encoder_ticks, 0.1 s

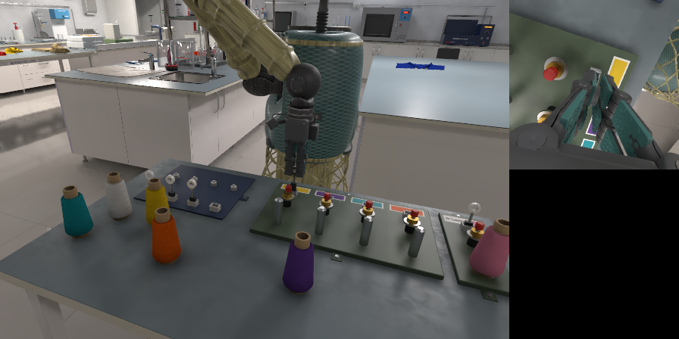R joints 137 25 45 123 120 54 172, 580 -55 94, 0 0 -100, -98 20 0, 7. Torso joints 526. Camera 1363 -63 455, -90 -12 -43, -14 99 3
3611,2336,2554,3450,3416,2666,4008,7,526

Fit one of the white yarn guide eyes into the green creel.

3611,2326,2541,3452,3414,2649,4007,0,526
